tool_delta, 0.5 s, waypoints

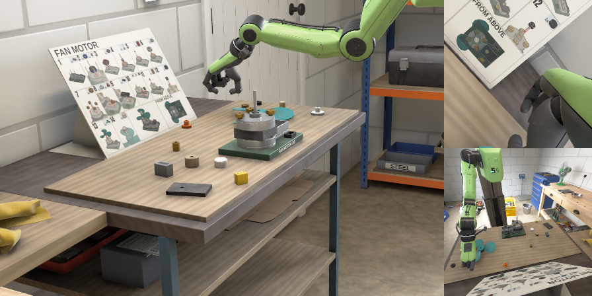R -9 421 1934, 9 97 21, -92 0 39, 21, tips 16 22 106, 17 72 108, 7 43 74, -10 40 66. Base. Camera 491, -1 29 96, 100 4 0

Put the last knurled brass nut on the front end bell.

R502500500500500500499t500500500i500500500m500500500r500500500 B500500421
